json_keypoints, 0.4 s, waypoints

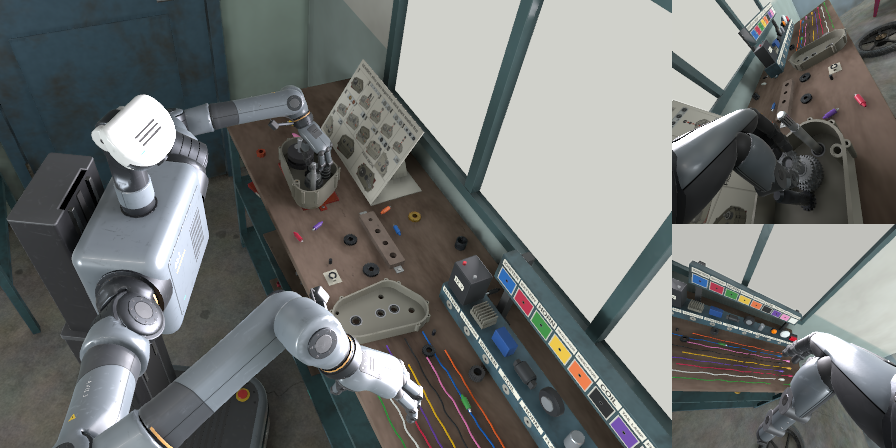R 517 -299 450, 0 0 -100, 100 0 0, 96, tips 17 -13 122, 29 106 123, 6 107 125, -18 107 121. L 328 580 116, 1 1 -100, -86 51 0, 26, tips 16 -21 124, 25 -64 126, 6 -63 124, -14 -42 56. Base. Camera 451 -707 1303, -2 66 -75, 99 9 5
{"right": {"points": [516.8, -299.3, 570.1, 458.8, -299.3, 450.1, 574.8, -299.3, 450.1], "thumb": [16.8, -12.7, 121.9], "index": [29.1, 106.0, 123.5], "middle": [5.6, 107.0, 124.6], "ring": [-18.0, 106.8, 121.1]}, "left": {"points": [327.3, 579.8, 236.3, 308.6, 592.2, 116.2, 348.1, 568.7, 116.4], "thumb": [16.3, -21.1, 124.0], "index": [25.0, -63.7, 125.5], "middle": [5.6, -63.4, 124.5], "ring": [-13.5, -42.4, 56.2]}, "base": [0.0, 0.0, 0.000]}

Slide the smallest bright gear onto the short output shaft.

{"right": {"points": [516.8, -299.5, 570.1, 458.8, -299.5, 450.1, 574.8, -299.5, 450.1]}, "left": {"points": [326.4, 579.8, 223.8, 313.8, 588.6, 103.7, 340.9, 572.4, 103.9], "thumb": [18.4, -37.9, 120.3], "index": [24.0, -53.8, 122.7], "middle": [5.6, -58.6, 122.2], "ring": [-13.4, -42.4, 56.1]}}
